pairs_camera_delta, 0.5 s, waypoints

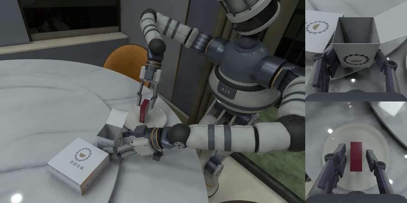R -30 7 759, -21 97 14, -95 -24 19, 42. L -122 141 612, -87 20 45, 29 -54 79, 70. Camera 518, 9 -81 -58

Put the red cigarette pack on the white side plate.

R: position x=+2 y=-17 z=-12 grip=-1 | L: position x=+20 y=-6 z=-11 rotation rx=+0.0 ry=+0.0 rz=-0.1 grip=-1
